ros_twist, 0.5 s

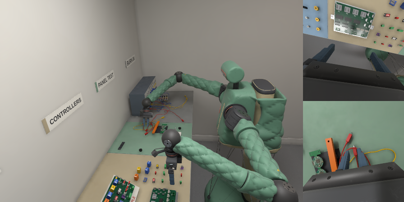R 799 -57 63, 1 42 -91, 100 -3 0, 24. L 456 699 255, 0 0 -100, 0 -100 0, 110. Base. Camera 341 1438 987, 23 -89 -40, -97 -20 -10

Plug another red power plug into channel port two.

right_twist: {linear: {x: -0.004, y: -0.027, z: -0.029}, angular: {x: -0.42, y: 0.01, z: 0.00}}
right_gripper: {position: 0.024}
left_twist: {linear: {x: 0.000, y: 0.000, z: 0.000}, angular: {x: 0.00, y: 0.00, z: 0.00}}
left_gripper: {position: 0.110}
cmd_vel: {linear: {x: 0.000, y: 0.000}, angular: {z: 0.000}}
